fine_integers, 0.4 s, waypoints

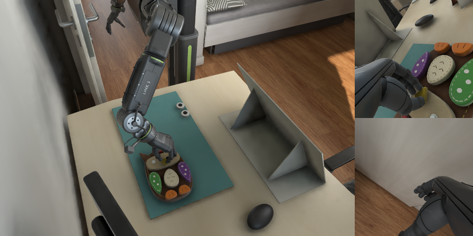R 160 -429 687, -28 2 -96, 96 0 -28, 81, tips 13 -10 103, 18 89 104, 3 90 105, -11 90 102, -24 88 86. L 227 692 812, 0 1 -100, 90 -44 -1, 10, tips 13 -27 104, 20 -49 105, 5 -50 104, -8 -34 54, -18 -33 49. Base. Camera 371 1176 1571, -25 -63 -74, -93 36 0
15990,-42880,68682,-20692,-20523,2687,8060,1255,-1037,10329,1775,8900,10427,331,8963,10527,-1055,8992,10217,-2366,8786,8575,22697,69152,81212,-26557,-16595,-20,998,1285,-2713,10402,1976,-4915,10533,524,-5028,10416,-830,-3405,5410,-1761,-3295,4899,0,0,0

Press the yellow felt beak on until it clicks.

16076,-42668,68828,-20705,-20525,2724,8060,1252,-1034,10329,1776,8898,10428,330,8961,10529,-1056,8989,10218,-2367,8783,8577,22118,68312,83050,-26615,-16731,194,4274,1289,-709,10490,2165,-7103,10584,529,-6969,10628,-823,-3375,5490,-1745,-3268,4926,-1,0,-1
